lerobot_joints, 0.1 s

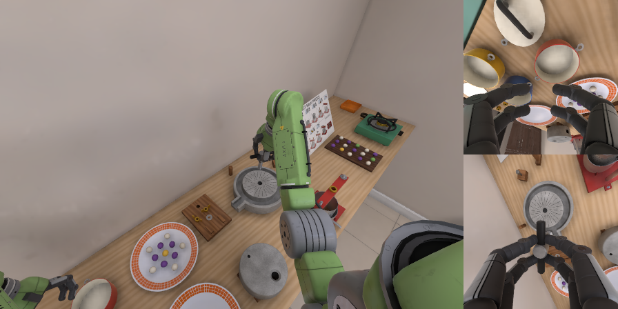R joints 12 2 80 45 130 141 -67, 591 -278 345, 31 1 -95, -95 -5 -31, 7, tips 19 -11 145, 18 12 146, -18 12 146, -18 -11 146. L joints 43 -27 90 35 125 154 -123, 347 395 158, -11 -33 -94, 95 -31 0, 31, tips 19 24 131, 18 -23 131, -18 -24 131, -18 24 131. Torso joints 821. Base. Camera 111 -10 852, 69 -21 -69, -29 -96 1
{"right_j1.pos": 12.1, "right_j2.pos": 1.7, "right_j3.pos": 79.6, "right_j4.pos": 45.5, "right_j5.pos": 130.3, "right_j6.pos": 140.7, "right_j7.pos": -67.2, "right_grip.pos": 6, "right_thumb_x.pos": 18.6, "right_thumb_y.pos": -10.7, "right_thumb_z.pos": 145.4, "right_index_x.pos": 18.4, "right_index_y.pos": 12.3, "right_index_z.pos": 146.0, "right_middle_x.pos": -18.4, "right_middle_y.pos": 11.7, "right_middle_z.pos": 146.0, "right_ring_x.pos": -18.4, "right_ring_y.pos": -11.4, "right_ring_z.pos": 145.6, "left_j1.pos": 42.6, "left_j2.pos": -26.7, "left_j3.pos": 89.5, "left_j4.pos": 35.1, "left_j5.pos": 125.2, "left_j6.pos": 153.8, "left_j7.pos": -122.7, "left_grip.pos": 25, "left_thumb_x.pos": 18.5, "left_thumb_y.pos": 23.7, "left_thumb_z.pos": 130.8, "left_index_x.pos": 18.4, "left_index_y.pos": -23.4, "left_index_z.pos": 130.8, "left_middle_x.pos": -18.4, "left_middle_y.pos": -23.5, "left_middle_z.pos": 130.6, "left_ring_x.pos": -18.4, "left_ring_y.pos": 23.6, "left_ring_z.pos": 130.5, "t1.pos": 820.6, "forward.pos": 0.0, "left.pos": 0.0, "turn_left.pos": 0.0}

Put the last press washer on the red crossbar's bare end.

{"right_j1.pos": 12.8, "right_j2.pos": 1.8, "right_j3.pos": 79.4, "right_j4.pos": 45.4, "right_j5.pos": 130.8, "right_j6.pos": 140.6, "right_j7.pos": -67.6, "right_grip.pos": 0, "right_thumb_x.pos": 18.5, "right_thumb_y.pos": 14.7, "right_thumb_z.pos": 129.9, "right_index_x.pos": 18.4, "right_index_y.pos": -25.7, "right_index_z.pos": 121.1, "right_middle_x.pos": -18.4, "right_middle_y.pos": -25.6, "right_middle_z.pos": 120.7, "right_ring_x.pos": -18.4, "right_ring_y.pos": 25.2, "right_ring_z.pos": 121.0, "left_j1.pos": 42.1, "left_j2.pos": -27.7, "left_j3.pos": 90.1, "left_j4.pos": 35.8, "left_j5.pos": 125.0, "left_j6.pos": 153.9, "left_j7.pos": -122.3, "left_grip.pos": 25, "left_thumb_x.pos": 18.5, "left_thumb_y.pos": 23.4, "left_thumb_z.pos": 130.5, "left_index_x.pos": 18.4, "left_index_y.pos": -23.1, "left_index_z.pos": 130.9, "left_middle_x.pos": -18.4, "left_middle_y.pos": -23.0, "left_middle_z.pos": 131.0, "left_ring_x.pos": -18.4, "left_ring_y.pos": 23.1, "left_ring_z.pos": 130.9, "t1.pos": 820.6, "forward.pos": 5.1, "left.pos": -37.3, "turn_left.pos": -4.1}
